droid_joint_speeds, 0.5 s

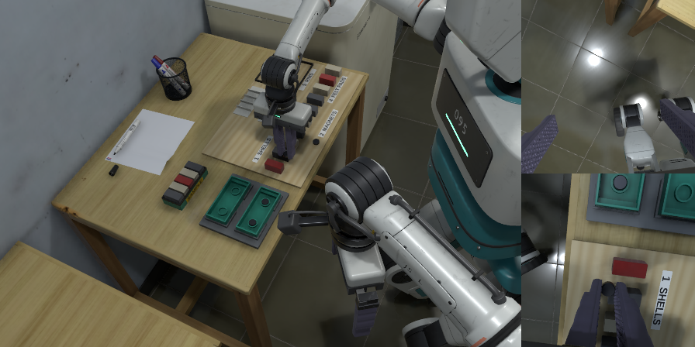R joints 103 57 -117 112 -89 73 -1, 419 -276 67, 0 0 -100, 81 -58 0, 17. L joints 127 49 -101 110 118 -98 61, 385 214 300, 0 0 -100, 0 -100 0, 128. Torso joints 305. Base. Camera 493 542 1036, 0 -62 -79, -99 13 -10

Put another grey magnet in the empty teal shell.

[-0.16, -0.67, 0.12, -0.96, 0.26, 0.00, -0.32, 0.89, 0.00, 0.00, 0.00, 0.00, 0.00, 0.00, 0.00, 0.00, 0.001, 0.000, 0.000, 0.000]
